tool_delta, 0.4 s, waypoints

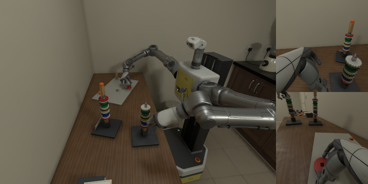R -82 674 1211, 41 87 -29, -61 2 -80, 31, tips 14 18 124, 17 81 124, 7 48 69, -11 46 61. L 98 479 500, -19 87 46, 92 0 38, 32, tips 14 -17 123, 16 -84 124, 7 -47 80, -11 -43 71. Base. Camera 710, 1 52 85, 100 -2 0

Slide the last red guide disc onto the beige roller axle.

R507500486500500500485t501514497i502485496m500500500r500501499 L500500500500500500499t500501500i500500499m500500500r500500500 B500500500
